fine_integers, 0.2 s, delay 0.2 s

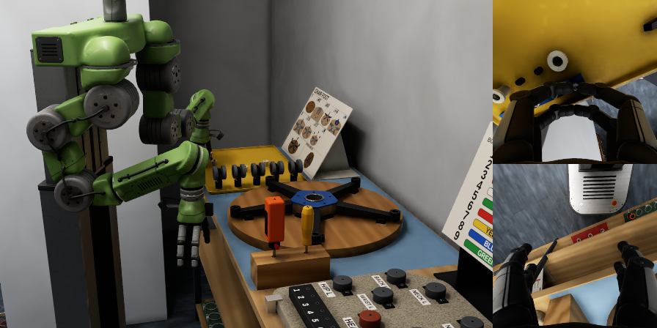R 266 -180 59, 0 0 -100, 0 100 0, 126, tips 18 -74 147, 18 74 147, -18 74 147, -18 -74 147. L 88 656 18, -8 1 -100, -14 -99 0, 5, tips 19 10 131, 18 -10 131, -18 -6 129, -18 5 129. Base. Camera 629 -1594 782, -15 94 -32, 99 15 -1
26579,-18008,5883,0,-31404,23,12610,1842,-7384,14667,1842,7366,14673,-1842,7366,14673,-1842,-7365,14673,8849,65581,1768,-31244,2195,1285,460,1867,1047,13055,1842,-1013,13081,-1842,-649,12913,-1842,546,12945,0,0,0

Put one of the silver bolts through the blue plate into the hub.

26584,-18003,5887,0,-31390,-5,12610,1842,-7381,14669,1842,7362,14674,-1842,7362,14674,-1842,-7362,14675,9643,65610,5452,-31220,2468,1287,0,1865,549,12751,1842,-281,12671,-1842,-195,12697,-1842,55,12638,14,-14,-2
